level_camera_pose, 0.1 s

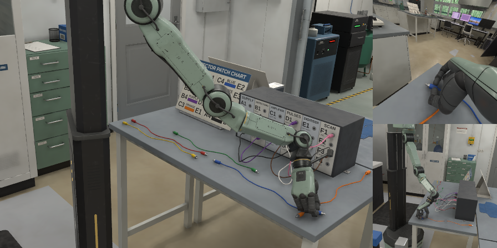R 484 828 1269, 37 91 -18, -44 0 -90, 1, tips 22 40 128, 26 67 131, 8 54 76, -14 51 68. Base. Camera 831, 2 37 93, 100 -4 0
R621707567537591482456500410001t500500500i500500500m500500500r500500500 B500500500

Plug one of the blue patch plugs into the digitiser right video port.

R623701569537591483459500409000t501508497i501493496r500499501
